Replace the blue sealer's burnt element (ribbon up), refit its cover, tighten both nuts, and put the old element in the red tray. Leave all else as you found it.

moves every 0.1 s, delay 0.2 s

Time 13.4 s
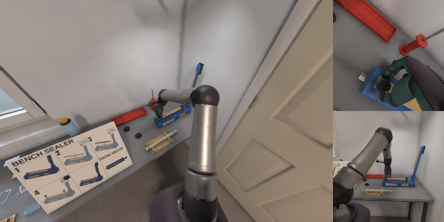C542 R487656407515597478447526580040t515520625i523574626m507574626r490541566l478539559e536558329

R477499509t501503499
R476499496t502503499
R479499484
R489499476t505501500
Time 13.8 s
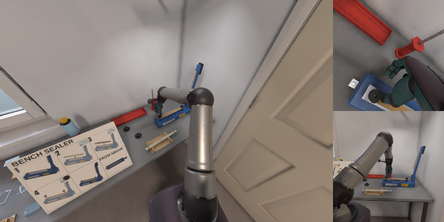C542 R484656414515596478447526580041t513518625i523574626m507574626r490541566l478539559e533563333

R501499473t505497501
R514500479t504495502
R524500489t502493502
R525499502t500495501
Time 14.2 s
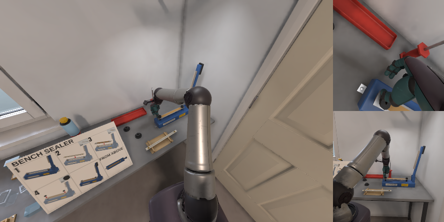C542 R479656408515597479446526580033t516526623i523574626m507574626r490541566l478539559e531560331

R523500513t497495500
R513500521t493497500
R501499525t492501499
R487498519t493505499
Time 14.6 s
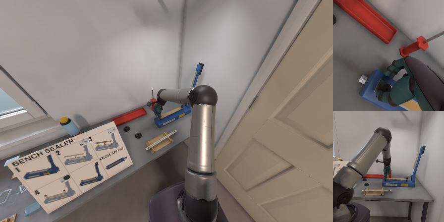C542 R487656408515597478447526581045t521514625i523574626m507574626r490541566l478539559e536559331

R478499510t497507499
R476499495t499505500
R479499484t503505500
R489499476t505502500
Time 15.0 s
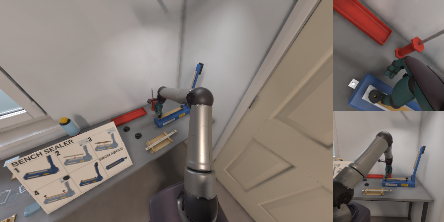C542 R484656414515597478447526580043t510517624i523574626m507574626r490541566l478539559e533563333

R501500474t507498501
R514500479t506494501
R524500489t503492502
R527500502t500491501
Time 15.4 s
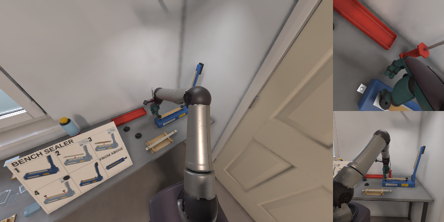C542 R479656408515597479446526580032t514527623i523574626m507574626r490541566l478539559e531560331

R524500513t497492501
R515500521t493494500
R502499525t492500500
R489499519t493505499
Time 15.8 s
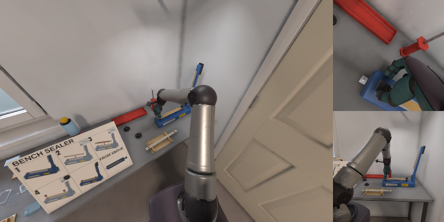C542 R486656408515597478447526581045t521514625i523574626m507574626r490541566l478539559e535559330

R479498510t496507499
R476498496t500509499
R479499485t502507500
R489499477t506505501
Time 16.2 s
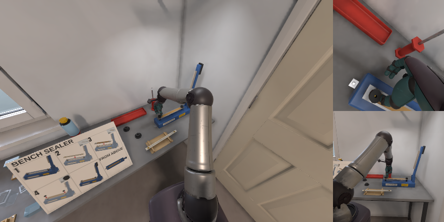C542 R484656414515597478447526580044t511515624i523574626m507574626r490541566l478539559e533562333

R500500473t509500501
R514500478t508495502
R524501488t505491501e518493493
R527500502t501490501
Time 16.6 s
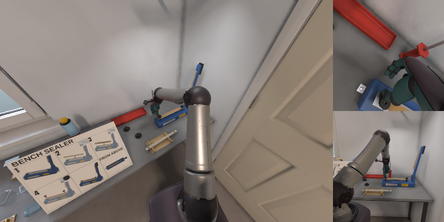C542 R479656408515597479446526580031t513528623i523574626m507574626r490541566l478539559e531559331

R523500514t498493501
R514499522t494495500
R501499525t492500500
R488498519t493505499
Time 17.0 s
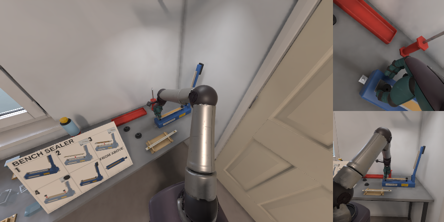C542 R486656407515597478447526581043t523516625i523574626m507574626r490541566l478539559e535558330

R478499509t496508499
R476498496t499509499
R479499485t502507500
R488499477t506505500
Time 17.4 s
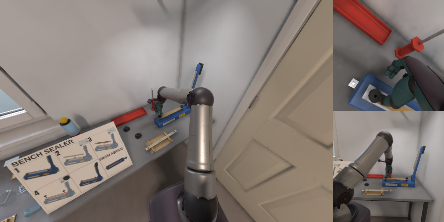C542 R484656414515597478447526580044t511515624i523574626m507574626r490541566l478539559e533563333

R500500473t508499501
R514500479t507495501
R524500488t504492502
R527500502t500492501
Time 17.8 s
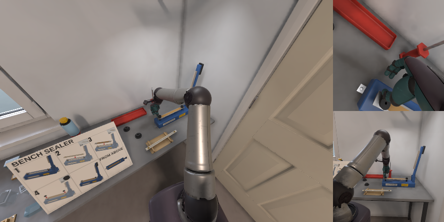C542 R479656408515597479446526580032t514528623i523574626m507574626r490541566l478539559e531560331

R523500513t497493501
R514499522t494495500
R501499525t492500500
R488498519t493505500
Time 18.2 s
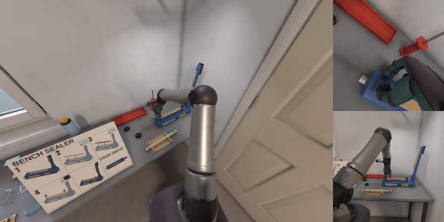C542 R486656407515597478447526580043t522517625i523574626m507574626r490541566l478539559e535558330

R478499510t496507500
R476498496t500507499
R479499485t503506499
R489499476t506505500
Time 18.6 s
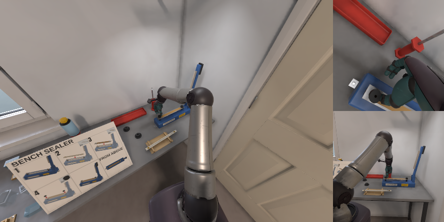C542 R484656414515597478447526580044t511515625i523574626m507574626r490541566l478539559e533563333

R500500473t508500501
R515500477t507495501
R526501484t504492501
R526500492t500490501
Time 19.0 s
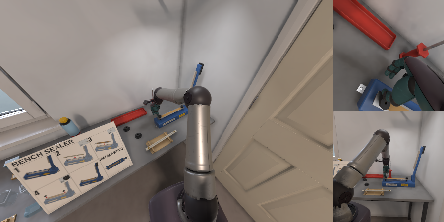C542 R479655408515597479446526580031t514528623i523574626m507574626r490541566l478539559e531559330

R518500497t497491501
Rt496494501
Rt497499500
Rt498502500
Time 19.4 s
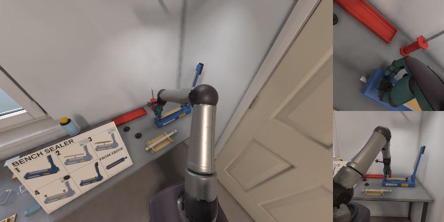C542 R486656405515597479447526581040t518519624i523574626m507574626r490541566l478539559e535556328

hold
R502499502
R505499511t500501500
R505499521
R500499525
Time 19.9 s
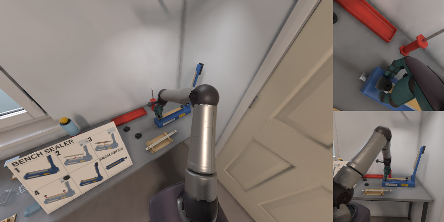C542 R487656405515597478447526580040t515519625i523574626m507574626r490541566l478539559e535556328

R491499523
R481498514t500504500e490514512
R476499502
R477499490t503504500
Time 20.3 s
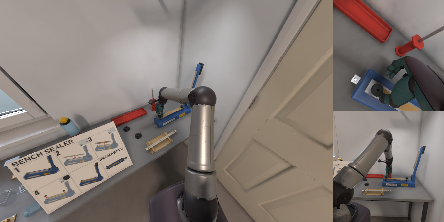C542 R487656412514597478447526580042t514517625i523574626m507574626r490541566l478539559e534561332

R483499480
R494499474t506499500
R507500475t505495501
R519500483t503493501
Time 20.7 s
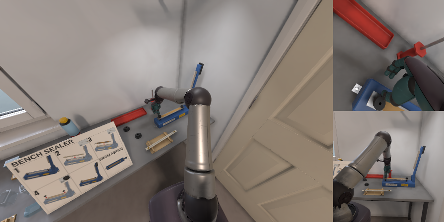C542 R480655411515597478446526580034t512525624i523574626m507574626r490541566l478539559e531562332

R525500495t501495500
R523500508t499496500
R517499518t498499500
R504499523t497502500
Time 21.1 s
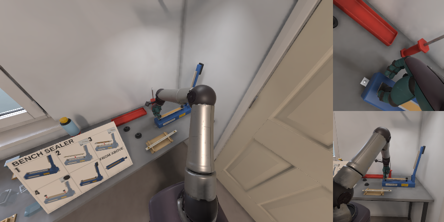C542 R484656406515597479447526581041t519519625i523574626m507574626r490541566l478539559e534557329

R492499521t498504499
R481499513t499504499
R476499502
R478499489t501502500
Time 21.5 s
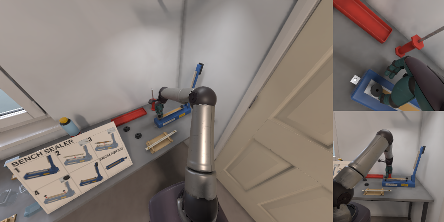C542 R487656412514597478447526580042t514517625i523574626m507574626r490541566l478539559e535561332

R484500479
R497500475t502498501
R509500477
R520499485t500496501
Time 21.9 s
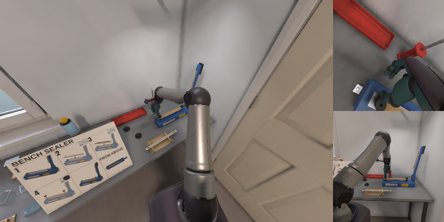C542 R480655411515597478446526580036t515524623i523574626m507574626r490541566l478539559e531561332

R524498493501498502500t499497500
R520497497504490505500t498498500
R513495496507483508500t497500500
R507494494509477510500
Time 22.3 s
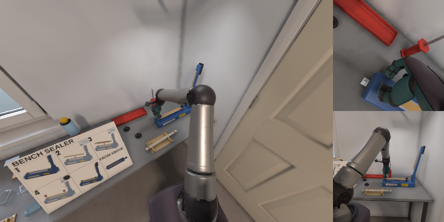C542 R484655406514597479446526580041t517518625i523574626m507574626r490541566l478539559e534557329

R505494492510475511500t499501500
R505495493511475511500t500501500
R505496494510477510500
R503497496507485507500
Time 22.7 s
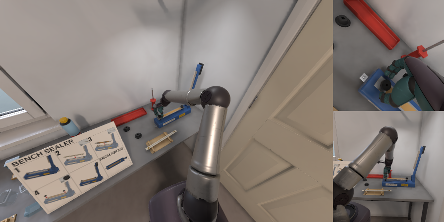C542 R487654405508599490428513568041t515518625i523574626m507574626r490541566l478539559e547558327

hold
hold
hold
hold
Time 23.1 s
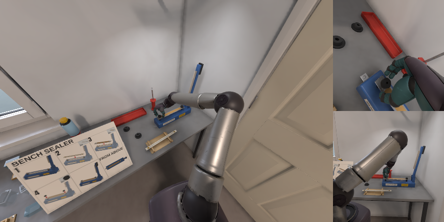C542 R487653404500600500415500552040t515519625i523574626m507574626r490541566l478539559e559564327

Rt500501500
hold
hold
R500500499
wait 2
Rt500506500i500494500m500494500
hold
R500499499t500506500i500494500m500494500
Rt500505500i500494500m500494500
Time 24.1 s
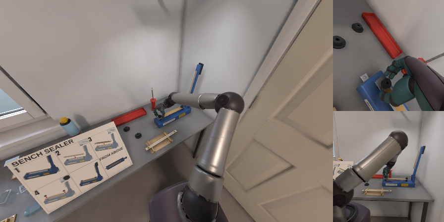C542 R487653404500600500415500552031t515524625i523570626m507570626r490541566l478539559e559564327

Rt500505500i500494500m500494500
Rt500505500i500494500m500494500
Rt500500499i500494500m500499500
Rt500503499i500498499m500497499
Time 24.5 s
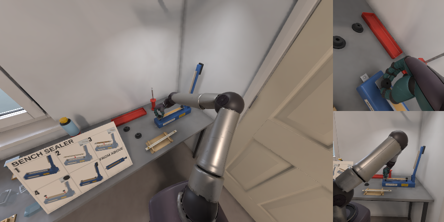C542 R487653404500600500415500552020t515528625i524563626m507564626r490541566l478539559e559564327

Rt501508498i500497499m499495498r500500499
Rt501512497i499497498m499494497r500500497l501500497
R500498499t501510498
R500495499i499496499m500495498r500500497e503502500
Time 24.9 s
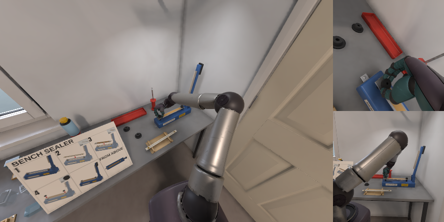C542 R487653404500600500415500552019t515529624i524562626m506563626r490541565l478539559e559564327

R500491499r500500497l501500498e503500499
R500488499t500510497l500500498e502498498
R500487499r500500497l500500498e500496497
R500487499i500495498m500494498l500500498e499496497
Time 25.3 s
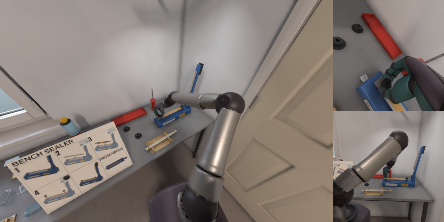C542 R487652403500600500415500552018t515529625i523562626m506563626r490541561l479539555e560564327

R501488499r500501497l500501498e499496497
Rt500510498l500501498
Rt500511498i499496499r500501498
Rl500501499
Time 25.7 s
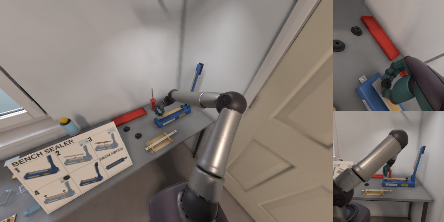C542 R487648403500600500415500552018t515529624i524562625m507563626r490541558l479540553e560562326

R500499499t501512497r499501499l500501499
Ri499495499r499501499
Rm499493497l500501499
R509499496500501500500r500501499
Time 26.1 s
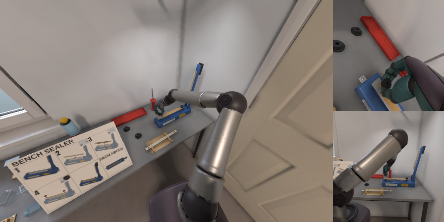C542 R487648403500600500415500552018t515530625i524562625m507563626r490542557l478541551e560562325

R521499492500504500500
R537499487500508500500
R549499483500511500500
R556502480500512500500
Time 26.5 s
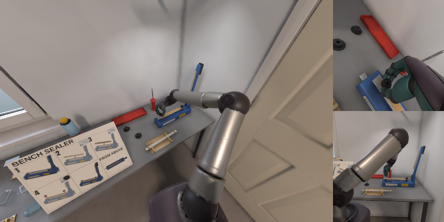C542 R491648402500600500416500554018t515530625i524562626m506563626r490543556l478542551e562561324

R559505479500513500500
R559511479500513500500
R559516479500513500500
R555523481500513500500
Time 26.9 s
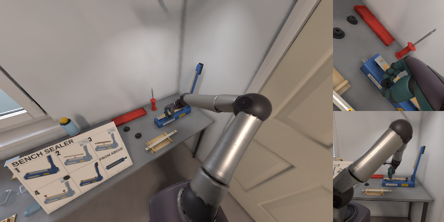C542 R509649396500600500424500565018t515530625i524562626m506563626r490543556l478542551e569556314

R550530482500513500500
R538538485499512500500
R525544489499511500500
R512542493500509499500
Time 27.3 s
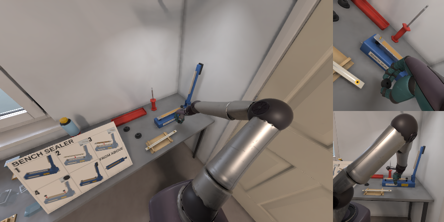C542 R527657391500600500435500576018t515530625i524562626m506563626r490543556l478542551e576555305

R505535496500507499500
R502525497501505499500
R501518498
R500511498
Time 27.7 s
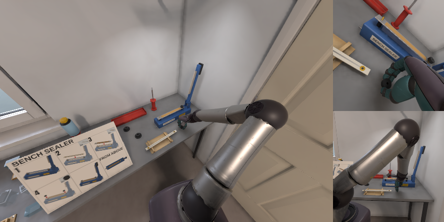C542 R532670388500600500443500582018t515530625i524562626m506563626r490543556l478542551e577558308

R500505499500500500500
hold
hold
Rt500511497m500494498
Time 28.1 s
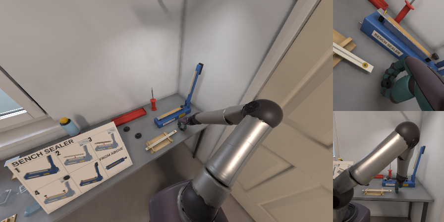C542 R532674388500600500445500583018t515530625i524562626m506563626r490543556l478542551e577560311

Rt500505499i499498499m500497499
Rt500499500i500501500m500501500
Rt500497500i500503500m500503500
Rt500496500i500505500m500505500
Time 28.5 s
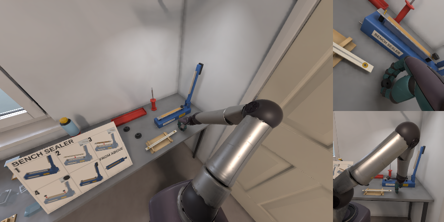C542 R532674388500600500444500583019t515529625i523562625m506563626r490543556l478542551e577560311

Rt500491500i500509500m500509500r500499502l500499501
Rt500494500m500507500r500498506l501497503
Rm500504500r500499505l500498504
Rr500499503l501499506
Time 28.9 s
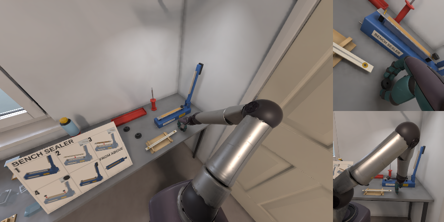C542 R532674388500600500444500583033t515522625i524570626m506571626r490542557l478541551e577560311

Rr500500502
Rr500500502l501500504
R500490500t500501500r500500502
R500478501r500500502
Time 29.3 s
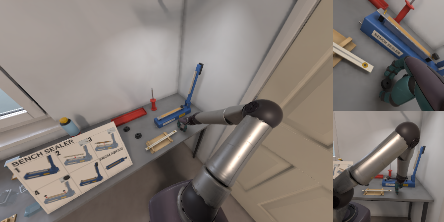C542 R532674388500600500444500583037t515521625i524572626m506573626r490541562l479540557e577560311

R500467508501504499500r500500502
R501464517501510498500
R500464527501516496500
R501464534500519496500r500499501
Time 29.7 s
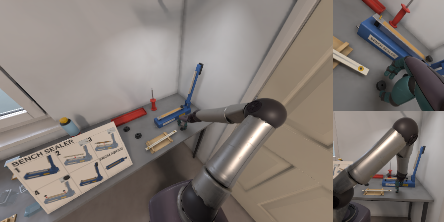C542 R532667390500600500446500584036t515521625i524572626m506573626r490541565l479540559e576557308

R501464539501521495500
R502465541501522495500
R502469544502522495500
R502473547502522494500
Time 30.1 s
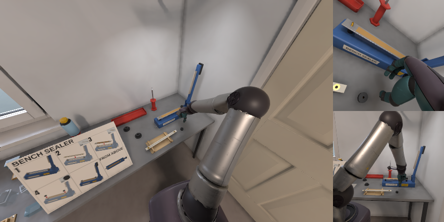C542 R533656401505600500466502594036t515522625i524572626m506573626r490540566l479540559e559548309

R503479549502522494500
R502485551502522494500
R503491550502521494500
R503496548501520494500
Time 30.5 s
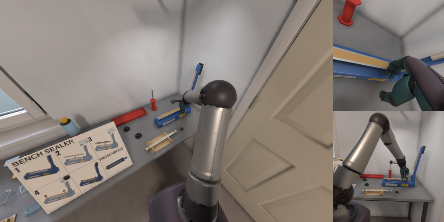C542 R534648417510599499490502600036t515522625i524572626m506573626r490540566l479540559e539546315

R502500540501517495500
R501501531501513496500
R501501519501508498500
hold
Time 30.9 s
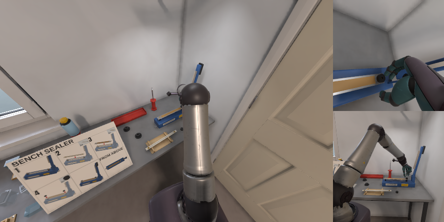C542 R534646432515599497512501599036t515522625i524572626m506573626r490540566l479540559e525554325

R501500502501502499500
R501500500
hold
hold
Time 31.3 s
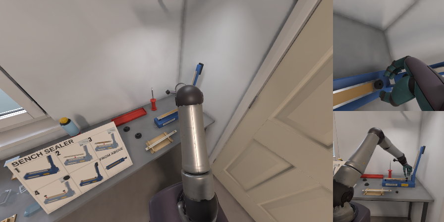C542 R535646435517599497518500598036t515522625i524572626m506573626r490540566l479540559e521558328

R501507499
R501514500
R500517500499500500500
R500515500
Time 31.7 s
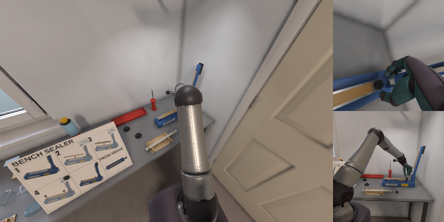C542 R535647435517598497518499598036t515522625i524572626m506573626r490540566l479540559e521558329

R500512499
R500510499
R500507499
hold
